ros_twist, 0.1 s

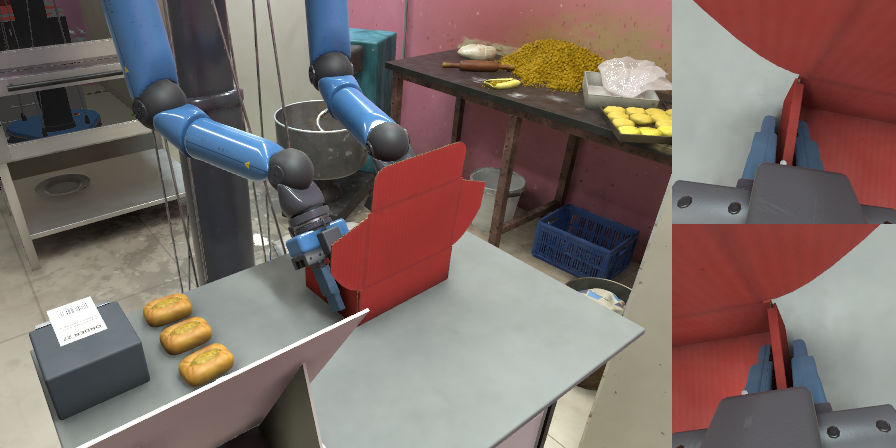R 574 -93 64, 61 3 -79, 5 -100 0, 19. L 567 113 60, 59 2 -81, 4 -100 0, 18. Base. Camera 1125 -506 604, -70 51 -50, 59 81 0

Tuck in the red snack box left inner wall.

right_twist: {linear: {x: 0.003, y: 0.012, z: 0.069}, angular: {x: 0.01, y: 0.09, z: 0.00}}
right_gripper: {position: 0.037}
left_twist: {linear: {x: -0.011, y: 0.004, z: 0.128}, angular: {x: -0.06, y: 0.06, z: -0.09}}
left_gripper: {position: 0.037}
cmd_vel: {linear: {x: -0.002, y: -0.001}, angular: {z: -0.01}}
